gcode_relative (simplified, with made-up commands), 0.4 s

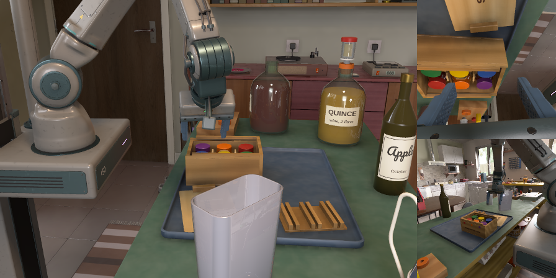R 415 -68 166, -10 55 -83, -98 -18 0, 77. Camera 478 -916 466, -6 94 -35, 100 6 -1

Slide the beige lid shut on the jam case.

G91 G1 X-0.5 Y-1.9 Z-6.5 A1.0 B0.1 C0.2 S76.9
